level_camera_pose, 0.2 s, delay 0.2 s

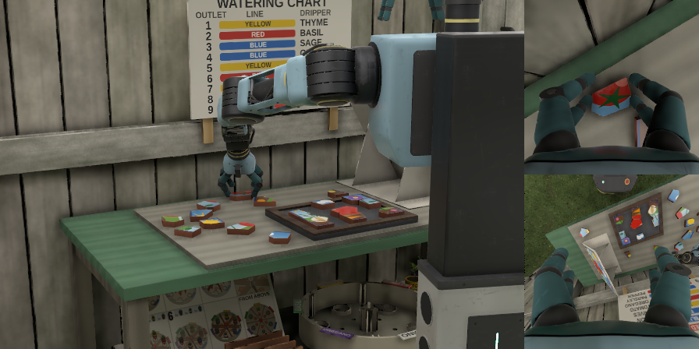R 346 41 1770, 0 100 0, -99 0 -14, 112, tips 19 -66 131, 19 66 131, -19 66 131, -19 -66 131. L -61 506 1978, 4 84 54, 100 0 -7, 44, tips 19 31 131, 19 -29 131, -19 -36 131, -19 35 131. Base. Camera 545, 0 23 97, 100 1 0
R586510693500600500401500486112t500500500i500500500m500500500r500500500 L485626744504584554600500493044t500500500i500500500m500500500r500500500 B500500500

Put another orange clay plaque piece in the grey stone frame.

L485623744504584554600500493050t500502500i500496500m500504500r500498500
